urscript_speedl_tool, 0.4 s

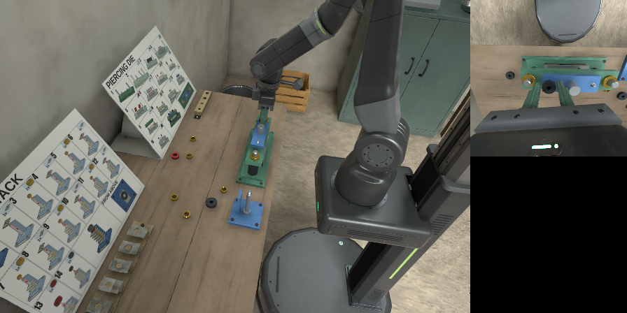R 131 645 837, 0 100 0, -10 0 -99, 35. Base. Camera 775, 4 70 71, 100 -6 0

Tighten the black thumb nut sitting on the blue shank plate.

speedl(in_tool([0.001, 0.000, -0.001, -0.01, 0.00, -2.17]), a=5)
rq_move(175)
set_base([0.000, 0.000, 0.000])
